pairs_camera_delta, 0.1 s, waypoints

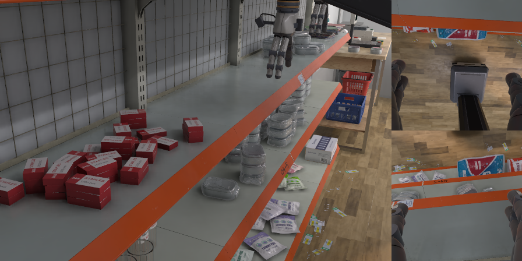R 438 -355 1446, -3 95 32, -48 27 -83, 126, tips 0 -75 146, 12 74 147, -12 74 147. L 236 -174 1128, -2 93 38, 44 -33 83, 126, tips 0 75 145, 12 -74 147, -12 -74 147. Camera 1399, 1 -94 -35

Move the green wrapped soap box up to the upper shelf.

R: position x=-2 y=+12 z=-10 rotation rx=-3.1 ry=+3.6 rz=+2.4 | L: position x=+2 y=+2 z=+2 rotation rx=+3.2 ry=-0.4 rz=+1.2
